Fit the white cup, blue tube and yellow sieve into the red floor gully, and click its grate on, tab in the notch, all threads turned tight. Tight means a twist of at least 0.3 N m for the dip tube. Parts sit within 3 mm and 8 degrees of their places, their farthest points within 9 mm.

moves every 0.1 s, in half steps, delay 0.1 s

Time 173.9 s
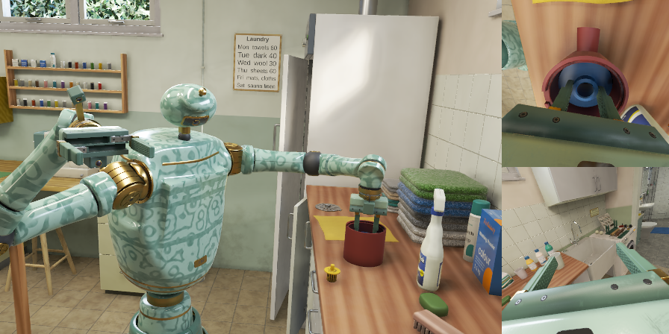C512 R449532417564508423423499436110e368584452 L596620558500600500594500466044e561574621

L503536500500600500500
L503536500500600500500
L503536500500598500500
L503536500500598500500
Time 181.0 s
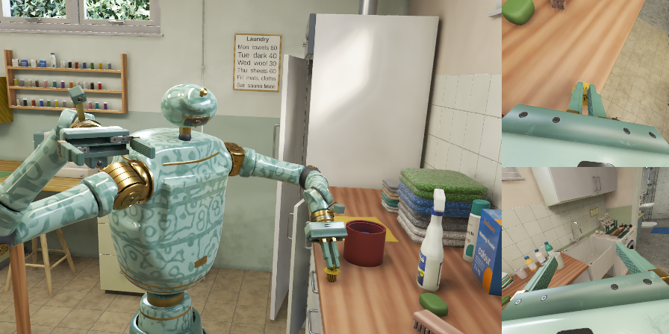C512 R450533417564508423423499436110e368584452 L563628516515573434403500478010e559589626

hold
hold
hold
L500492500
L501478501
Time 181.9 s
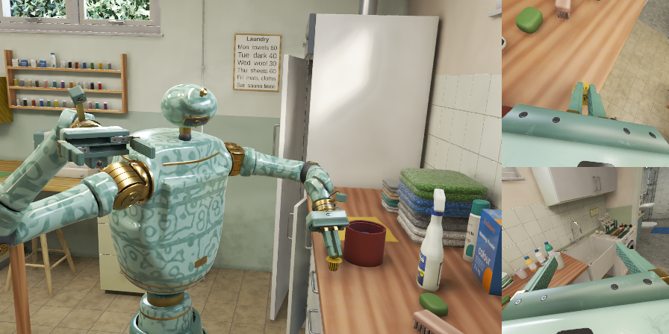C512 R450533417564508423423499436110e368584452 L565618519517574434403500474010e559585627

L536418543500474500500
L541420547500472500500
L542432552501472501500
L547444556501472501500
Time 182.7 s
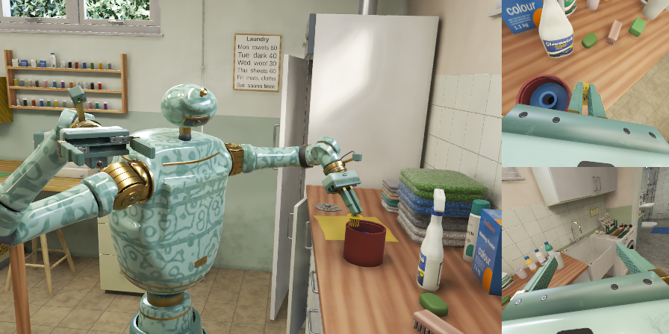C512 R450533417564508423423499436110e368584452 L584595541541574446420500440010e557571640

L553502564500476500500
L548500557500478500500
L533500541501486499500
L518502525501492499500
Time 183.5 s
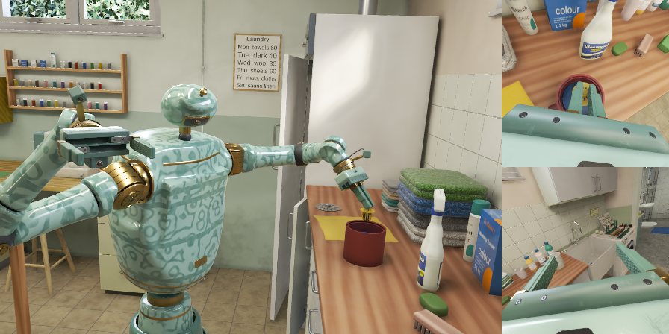C512 R450533417564508423423499436110e368584452 L597595556550574455433500425010e552572650

hold
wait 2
L497506500
L499516499
L500528500
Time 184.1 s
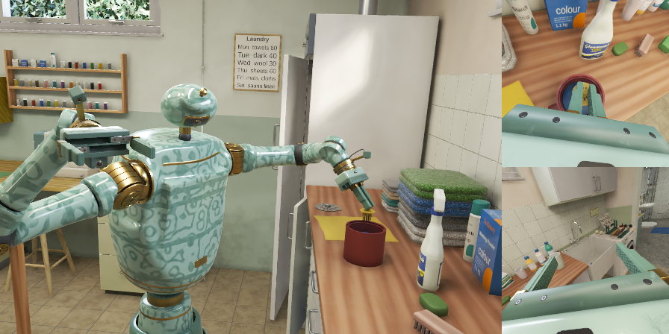C512 R450533417564508423423499436110e368584452 L597596556551574455433500425010e552572650

L500538500
L499542499
L500540497
L500534500
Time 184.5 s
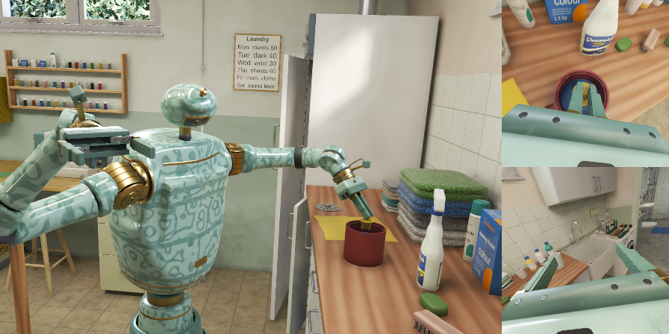C512 R450533417564508423423499436110e368584452 L597604556550574455433500425010e552574650

L500532500
L500528500
L500528500
L499524501
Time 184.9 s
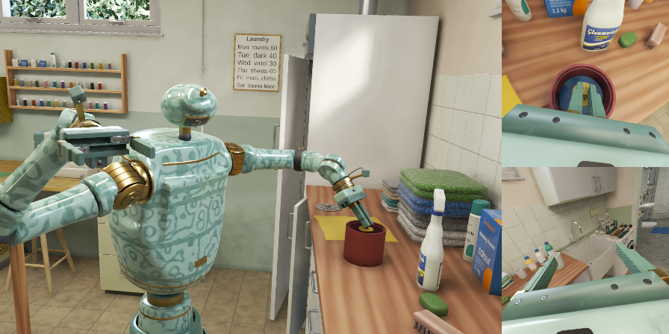C512 R450533417564508423423499436110e368584452 L597611555550574455433500425010e552577650

L499520501
L500512500
L500508500
hold
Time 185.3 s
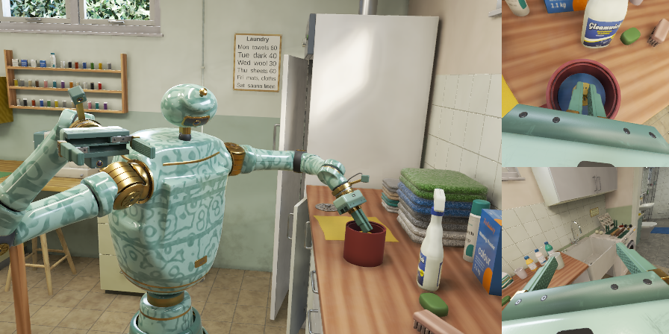C512 R450533417564508423423499436110e368584452 L597615555550574455433500426010e551579651

hold
L499502501501500501523
hold
L500502500
hold
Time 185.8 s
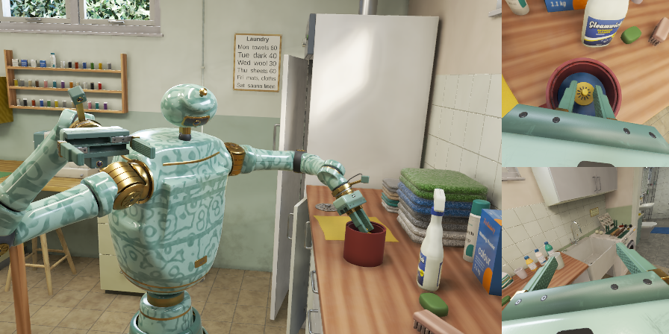C512 R450533417564508423423499436110e368584452 L597615556550574455433500426033e551579651

L500492500
L499480501
L497464503
L497446506500498500500
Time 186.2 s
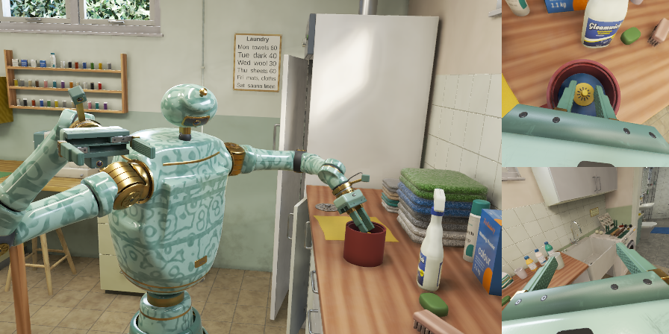C512 R450533417564508423423499436110e368584452 L597614556550574455433500425033e552578650

L498444520500492500500
L498458541499484501500
L499478567499476501500
L498496587500470503500
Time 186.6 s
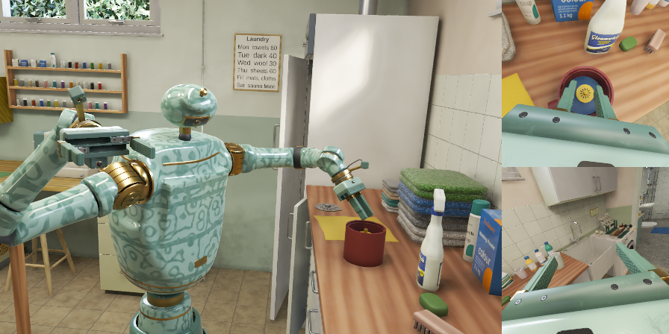C512 R450533417564508423423499436110e368584452 L597604560552574458438500422033e550575653

L497508596499466504500
L497512599499464504500
L496512601500464506516
L496514601502464504500
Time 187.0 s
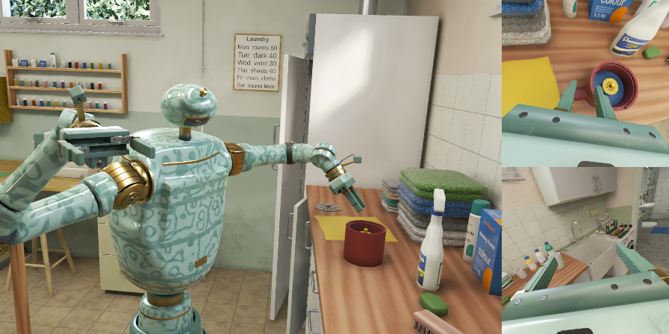C512 R450533417564508423423499436110e368584452 L597604580559575471458498409033e542573664

L496512601500464503500
L496512601499464504500
L496512601500464506500
L496512601502464504500
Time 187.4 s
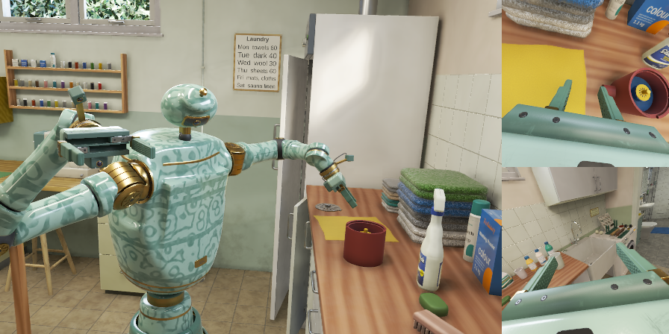C512 R450533417564508423423499436110e368584452 L596607601563577487484496401049e531570674

L494512599502462504500e454494531
L494512599499462504500e455498527
L494512599499464504500
L493510601500464503500
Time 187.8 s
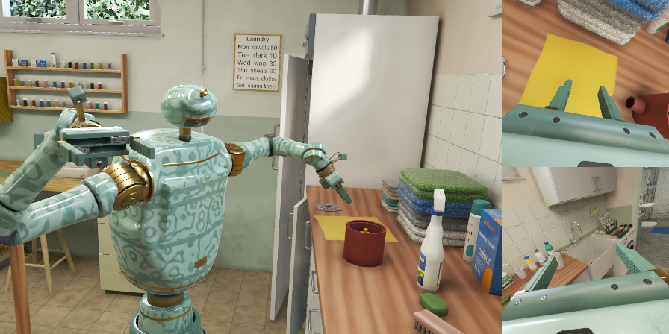C512 R450533417564508423423499436110e368585451 L595610623561579504511496401049e521569681

L493512601502464504500
L494512599500464506500
L493512598499464504500
L491510600500464503500e468498512
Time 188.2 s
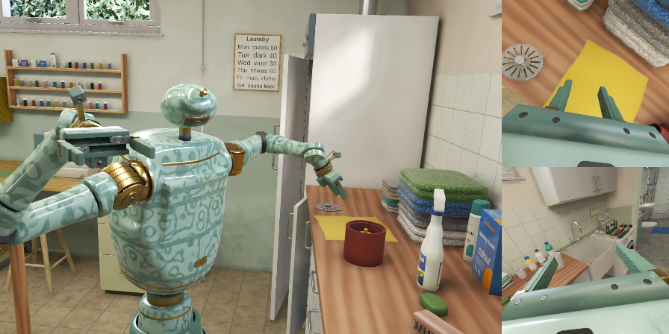C512 R450533417564508423423499436110e368584452 L594612644556581519537497407049e512566685

L491512600502464504500e472498510
L491512597500464503500e478500507
L491520591499464504500
L492526584499466504500
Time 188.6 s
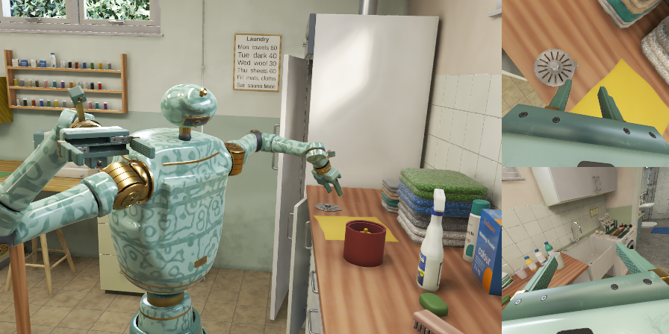C512 R450533417564508423423499436110e368584452 L592615665547582533560498420049e506566687

L493534574502468504500
L494538564500472503500
L494534548500478503500
L495524533501484501500
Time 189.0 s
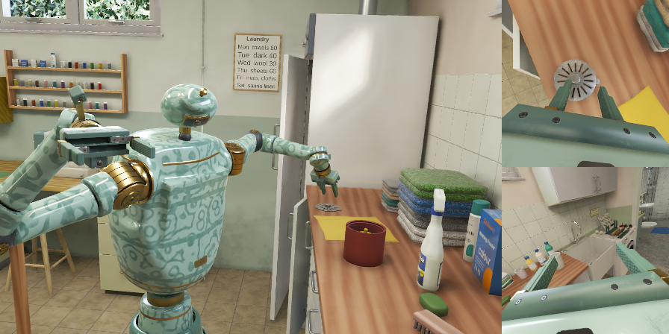C512 R450533417564508423423499436110e368584452 L591622682535584542577499436049e505566687

L497514519
L499506507500496500500
hold
hold
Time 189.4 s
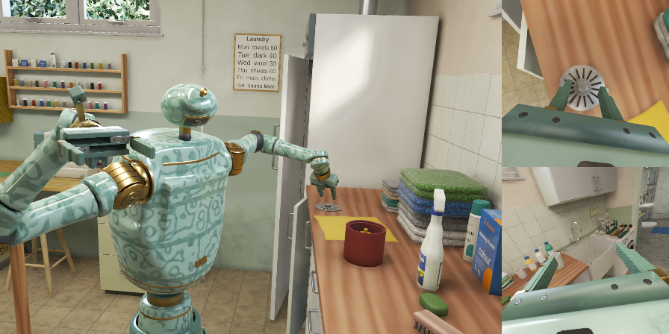C512 R450533417564508423423499436110e368584452 L590626687531584545582500443049e506566687

hold
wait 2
L500506503
L502514504
L505524507
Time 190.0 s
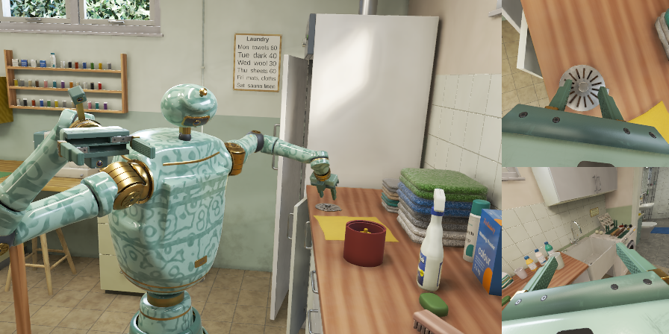C512 R450533417564508423423499436110e368584452 L590627687531584545582500443049e506566687

L505530510
L505532510
L505528510
L503518505
